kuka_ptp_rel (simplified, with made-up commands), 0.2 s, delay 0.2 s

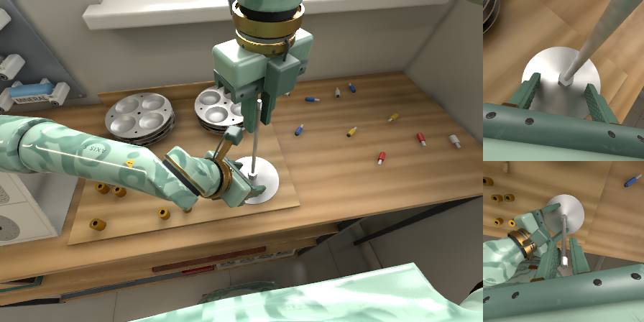R joints 119 28 -84 116 -110 117 26, 400 -75 211, 0 0 -100, 42 -91 0, 20. L joints 94 21 -105 128 55 -68 82, 394 -66 30, 33 -56 -76, -86 -51 0, 71. Torso joints 238. Base. Camera 179 -12 439, 54 -9 -84, -17 -99 0

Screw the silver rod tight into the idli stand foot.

R: PTP_REL {A1 1.60, A2 0.09, A3 -1.82, A4 0.24, A5 1.53, A6 -2.19, A7 -23.05}
L: GRIP(71.1)
